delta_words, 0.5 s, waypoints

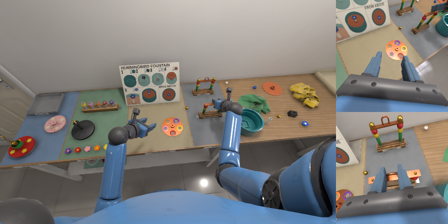R 314 718 576, -7 64 76, 100 0 10, 29. L -98 650 371, 42 65 63, 83 0 -55, 50. Base. Camera 891, 0 83 56, 100 0 0

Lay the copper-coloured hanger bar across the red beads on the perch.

R down 5 open 23 L right 0 B500500500
